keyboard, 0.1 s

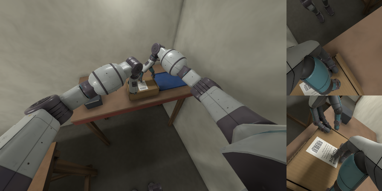R 37 551 700, 12 99 4, -95 13 -27, 99, tips 22 -3 153, 30 118 154, 4 116 155. L -96 549 580, -20 70 68, -19 -71 68, 16, tips 21 -39 153, 30 -77 155, 6 -74 154. Base. Camera 664, 0 75 67, 100 0 0

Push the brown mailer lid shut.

R> d2 f1 s7 L> z3
